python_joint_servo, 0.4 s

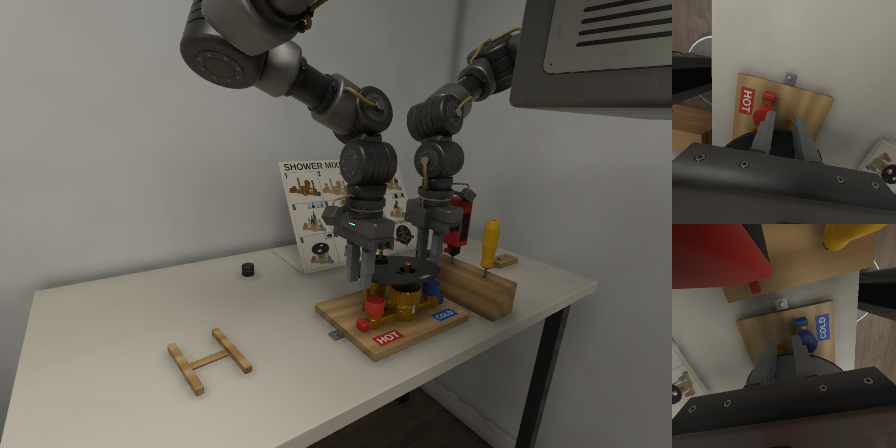R joints 81 3 -121 101 -62 -15 95, 397 -59 106, -1 -1 -100, -100 -3 1, 23. L joints 75 16 -113 108 -69 -22 93, 392 129 106, 0 1 -100, 100 3 0, 25. Torso joints 919. Base. Camera -74 506 386, 79 -54 -29, -56 -83 4
right.servo_j([1.407, 0.056, -2.107, 1.769, -1.074, -0.257, 1.664])
right.gripper.move(0.023)
left.servo_j([1.316, 0.287, -1.976, 1.893, -1.202, -0.381, 1.623])
left.gripper.move(0.025)
torso.move(0.919)
base.move(0.000, 0.000, 0.000)

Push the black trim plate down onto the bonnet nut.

right.servo_j([1.403, 0.054, -2.103, 1.770, -1.066, -0.261, 1.660])
left.servo_j([1.319, 0.288, -1.983, 1.901, -1.184, -0.385, 1.621])
torso.move(0.918)
